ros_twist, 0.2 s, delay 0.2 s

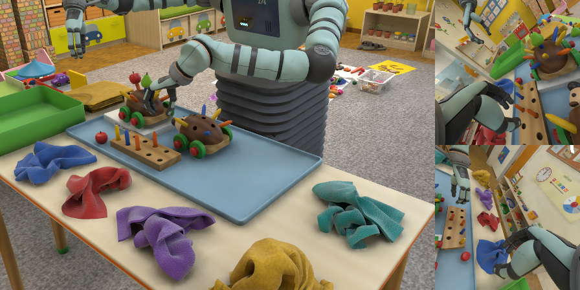R 639 -216 266, -1 0 -100, 77 64 0, 32, tips 13 17 105, 20 61 105, 5 62 106. L 584 40 141, 4 -9 -100, -51 86 -10, 26, tips 13 -20 104, 20 -58 105, 5 -58 105. Base. Camera 1285 852 609, -66 -58 -47, -65 76 -1

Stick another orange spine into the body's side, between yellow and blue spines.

right_twist: {linear: {x: 0.000, y: 0.000, z: 0.000}, angular: {x: 0.00, y: 0.00, z: 0.00}}
right_gripper: {position: 0.032}
right_thumb: {thumb_x: 0.000, thumb_y: 0.000, thumb_z: 0.000}
right_index: {index_x: 0.000, index_y: 0.000, index_z: 0.000}
right_middle: {middle_x: 0.000, middle_y: 0.000, middle_z: 0.000}
left_twist: {linear: {x: 0.004, y: -0.015, z: -0.044}, angular: {x: 0.04, y: 0.03, z: -0.01}}
left_gripper: {position: 0.026}
left_thumb: {thumb_x: 0.000, thumb_y: 0.000, thumb_z: 0.000}
left_index: {index_x: 0.000, index_y: 0.000, index_z: 0.000}
left_middle: {middle_x: 0.000, middle_y: 0.000, middle_z: 0.000}
cmd_vel: {linear: {x: 0.000, y: 0.000}, angular: {z: 0.00}}
